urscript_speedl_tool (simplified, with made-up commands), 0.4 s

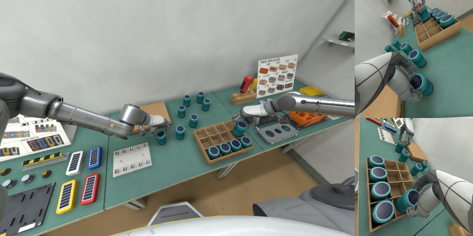R 355 511 407, 0 100 0, -89 0 45, 49, tips 13 17 134, 26 82 136, 7 83 135, -11 46 60. L -94 561 390, 0 100 0, -84 0 -55, 62, tips 12 -11 134, 25 -90 136, 7 -89 136, -11 -44 71. Base. Camera 651, 0 74 67, 100 0 0

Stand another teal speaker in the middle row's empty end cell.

right: speedl(in_tool([0.001, -0.001, 0.092, 0.00, 0.00, 0.00]), a=5)
right: rq_move(170)
right: set_thumb([0.000, 0.000, 0.000])
right: set_index([0.000, 0.000, 0.000])
right: set_middle([0.000, 0.000, 0.000])
right: set_ring([0.000, 0.000, 0.000])
left: speedl(in_tool([0.001, -0.001, 0.030, 0.00, 0.00, 0.00]), a=5)
left: rq_move(129)
left: set_thumb([-0.002, 0.001, -0.001])
left: set_index([0.000, 0.014, -0.001])
left: set_middle([0.000, 0.013, -0.001])
left: set_ring([0.000, 0.000, 0.000])
set_base([0.000, 0.000, 0.000])
